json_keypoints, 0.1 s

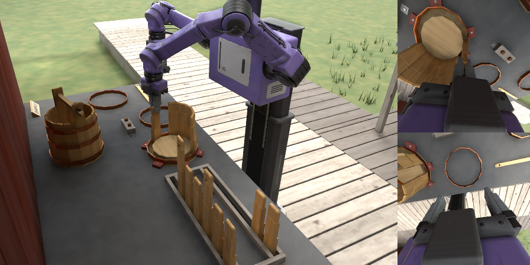R 330 -250 1053, 0 0 -100, -16 -99 0, 94. L 450 -68 966, 0 0 -100, 30 -96 0, 8. Base. Camera 1002 1007 1595, -49 -70 -52, -82 57 1
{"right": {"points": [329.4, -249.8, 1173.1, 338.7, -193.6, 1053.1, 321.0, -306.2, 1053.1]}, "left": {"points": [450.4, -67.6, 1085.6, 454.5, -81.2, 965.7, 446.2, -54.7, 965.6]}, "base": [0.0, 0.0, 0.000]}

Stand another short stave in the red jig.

{"right": {"points": [329.5, -249.4, 1172.9, 338.8, -193.2, 1052.9, 321.1, -305.8, 1052.9]}, "left": {"points": [450.4, -67.4, 1085.8, 453.4, -77.2, 965.8, 447.4, -58.1, 965.8]}, "base": [0.1, 0.0, -0.001]}
